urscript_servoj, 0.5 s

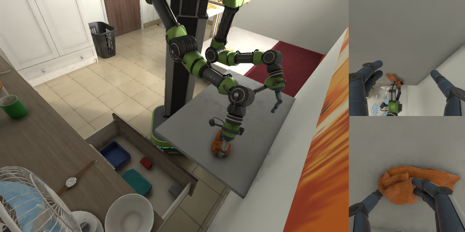R joints -36 48 44 -30 -71 -121, 658 140 878, -7 2 -100, -95 31 7, 53, tips 0 -51 145, 12 18 146, -12 20 147. L joints 41 -13 129 21 -67 -156, 442 378 921, 47 -36 -81, 63 78 1, 100, tips 0 59 145, 12 -58 146, -12 -58 147. Torso joints 619. Base. Camera 1072 -115 1487, -68 6 -73, 1 100 7
servoj([-0.6231, 0.8304, 0.7666, -0.5245, -1.2397, -2.1148]) # right
rq_move(148) # right
set_thumb([0.000, -0.051, 0.145]) # right
set_index([0.012, 0.018, 0.146]) # right
set_middle([-0.012, 0.020, 0.147]) # right
servoj([0.7107, -0.2242, 2.2442, 0.3660, -1.1724, -2.7216]) # left
rq_move(53) # left
set_thumb([0.000, 0.059, 0.145]) # left
set_index([0.012, -0.058, 0.146]) # left
set_middle([-0.012, -0.058, 0.147]) # left
set_torso([0.619])
set_base([0.000, 0.000, 0.0000])

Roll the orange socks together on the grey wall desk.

rq_move(167) # right
set_index([0.012, 0.008, 0.145]) # right
set_middle([-0.012, 0.010, 0.145]) # right
rq_move(52) # left
set_middle([-0.012, -0.058, 0.146]) # left
set_base([0.000, 0.000, 0.0003])
